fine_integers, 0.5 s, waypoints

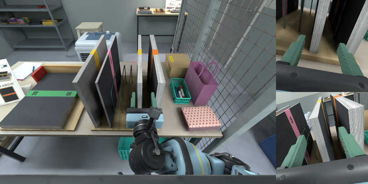R 414 -20 352, 100 1 1, 1 -100 -1, 60. L 413 -18 67, 100 0 0, 0 -100 0, 60. Base. Head 0 45. Camera 110 -1 674, 71 0 -70, 0 -100 0
41379,-2014,35200,-22045,90,-22165,5997,41345,-1832,6706,22164,-37,22210,5995,0,0,0,8,7798

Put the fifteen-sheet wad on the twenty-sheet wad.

41457,-1944,35265,-22049,81,-22167,5997,41419,-1821,6724,22180,-63,22212,5995,301,-4433,-2,-8,7798
